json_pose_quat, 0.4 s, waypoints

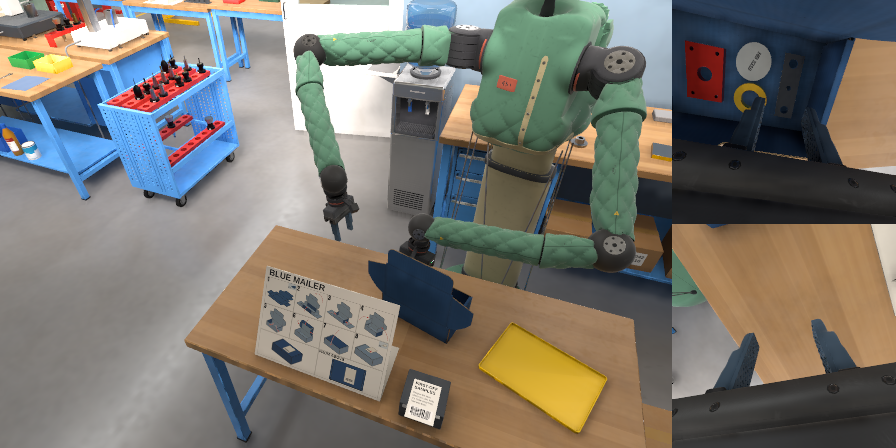R 721 -314 228, 0 16 -99, 100 0 0, 58. L 676 -65 115, 14 -1 -99, -4 -100 0, 41. Base. Camera 1587 368 1212, -58 -48 -65, -61 79 -4
{"right": {"position": [0.721, -0.314, 0.228], "rotation": [0.057, -0.705, -0.705, -0.056], "gripper": 0.058}, "left": {"position": [0.676, -0.065, 0.115], "rotation": [0.004, 0.997, -0.020, 0.072], "gripper": 0.041}, "base": [0.000, 0.000, 0.000]}

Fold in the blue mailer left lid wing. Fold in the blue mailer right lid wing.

{"right": {"position": [0.724, -0.299, 0.233]}, "left": {"position": [0.642, 0.017, 0.188], "rotation": [0.015, 0.977, -0.198, 0.072], "gripper": 0.047}}
